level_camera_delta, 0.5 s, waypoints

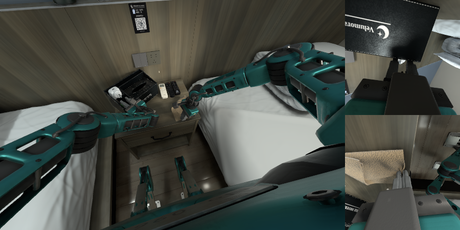R 64 572 379, -23 97 -1, 46 10 -88, 4. L -263 481 429, -78 9 61, -62 0 -79, 22. Camera 592, 0 82 57, 100 0 0

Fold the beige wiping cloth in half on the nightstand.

R514483507495500518502 L519492488500500500500
